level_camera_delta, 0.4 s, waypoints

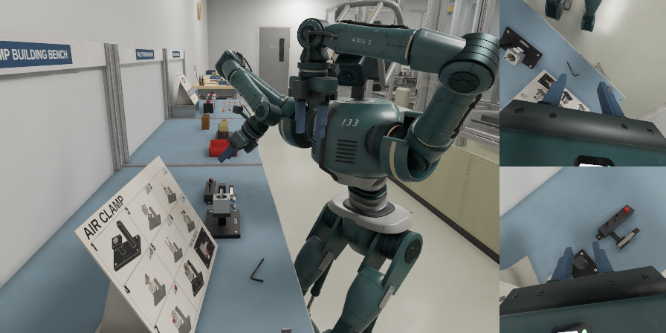R -76 313 1105, -63 71 31, 45 0 89, 35. L 139 166 811, 0 100 0, 55 0 -84, 56. Base. Camera 517, 0 30 95, 100 0 0

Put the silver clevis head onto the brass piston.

R500500500501500500500 L500500500 B468486379
